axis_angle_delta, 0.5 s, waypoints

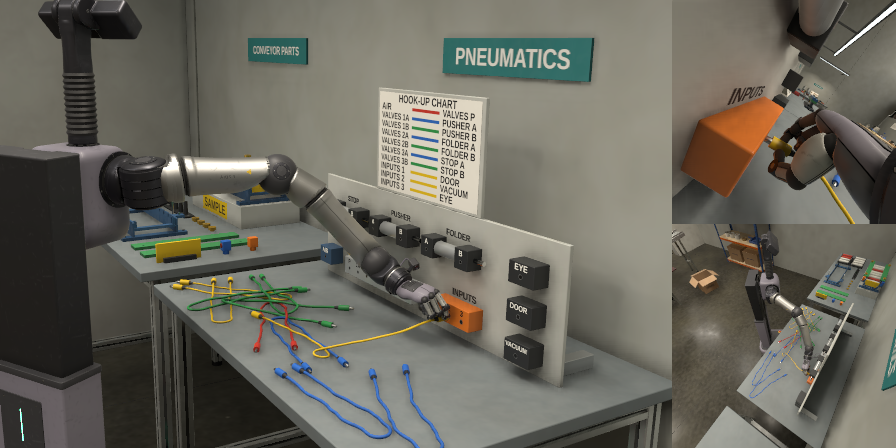R 358 -720 904, 12 -53 -84, -49 -77 41, 3, tips 13 28 90, 15 48 92, 6 38 53, -8 36 47. Base. Camera -1135 -1302 1488, 85 48 -23, 50 -87 1

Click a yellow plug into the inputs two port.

position: 1.4 -0.2 -0.1; gripper: 0.0; thumb: 0.5 2.3 -1.6; index: 0.5 -2.3 -1.8; middle: 0.0 0.0 0.0; ring: 0.0 0.0 0.0
base: 0.0 0.0 0.0
